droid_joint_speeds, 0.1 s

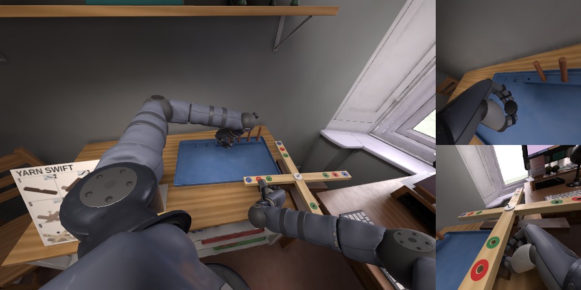R joints 75 -12 -130 83 -164 81 13, 522 147 34, 55 58 -60, 74 -68 1, 1, tips 19 34 124, 17 56 124, 6 44 73, -10 41 65, -21 39 58. L joints 82 58 -96 98 57 -104 134, 506 416 129, 0 0 -100, 6 -100 0, 25, tips 15 -26 124, 24 -66 126, 6 -66 125, -10 -43 56, -22 -41 51. Torso joints 702. Base. Head 46 44. Camera 104 59 638, 50 52 -69, 72 -69 0

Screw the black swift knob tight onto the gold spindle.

[0.00, 0.00, 0.00, 0.00, 0.00, 0.00, 0.00, 0.94, 0.000, 0.000, 0.000, 0.000, 0.000, 0.000, 0.000, 0.000, 0.000, 0.000, 0.000, 0.000, 0.000, 0.000, 0.000, -0.01, -0.50, 0.11, -0.07, 0.02, -0.20, 0.08, 0.89, 0.000, 0.000, 0.000, 0.000, 0.000, 0.000, 0.000, 0.000, 0.000, 0.000, 0.000, 0.000, 0.000, 0.000, 0.000, 0.000, 0.000, 0.000, 0.00, 0.00, 0.00]
